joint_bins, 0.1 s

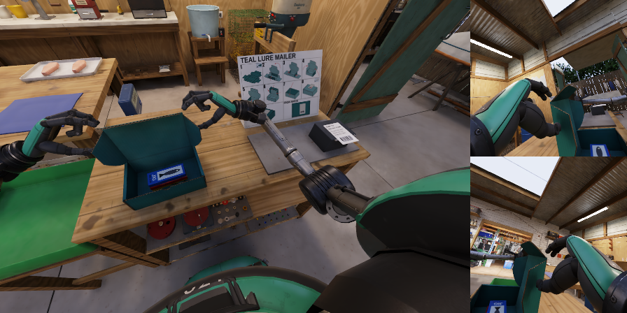R joints 40 18 -19 69 129 -74 -66, 532 -35 201, -14 93 -35, 30 37 88, 59, tips 15 10 125, 23 84 126, 6 84 125, -10 40 66, -21 39 60. L joints 32 33 -4 68 135 -86 -64, 514 229 203, -2 -94 -35, -35 34 -87, 59, tips 15 -10 124, 24 -84 126, 6 -84 125, -10 -40 66, -21 -39 60. Torso joints 286. Base. Head -18 46. Camera 112 -25 497, 60 -22 -77, -31 -95 3

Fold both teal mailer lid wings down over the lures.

127 126 127 129 126 130 128 157 128 128 128 128 128 128 128 128 128 128 128 128 128 128 128 127 126 127 130 126 130 128 158 128 128 128 128 128 128 128 128 128 128 128 128 128 128 128 128 128 128 128 128 128
